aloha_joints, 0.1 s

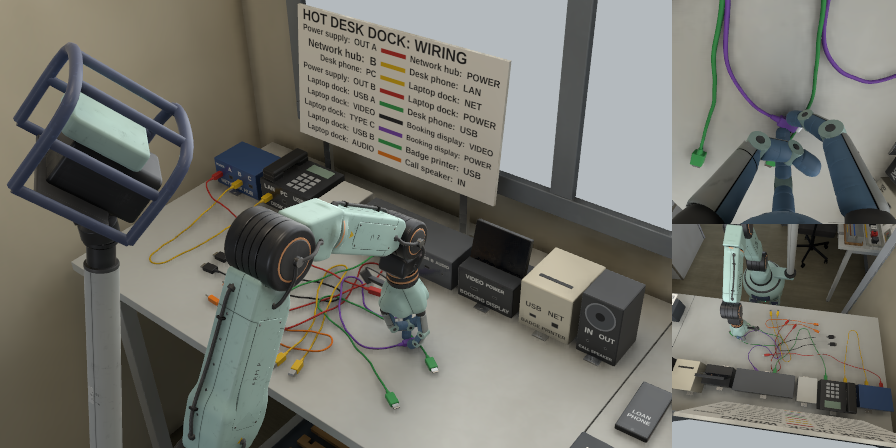R joints -1 8 102 -1 55 32, 471 2 19, 2 -1 -100, 86 -51 3, 20, tips 0 29 102, 12 5 148, -12 5 147. Torso joints 41. Base. Camera -501 -759 1179, 59 56 -58, 65 -76 -7
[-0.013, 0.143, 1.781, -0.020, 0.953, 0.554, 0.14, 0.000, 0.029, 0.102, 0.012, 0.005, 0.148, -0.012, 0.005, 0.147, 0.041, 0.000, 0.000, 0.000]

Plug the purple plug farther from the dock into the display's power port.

[-0.013, 0.136, 1.774, -0.020, 0.968, 0.554, 0.04, 0.000, 0.028, 0.102, -0.003, 0.003, 0.141, 0.002, 0.003, 0.141, 0.041, 0.000, 0.000, 0.000]
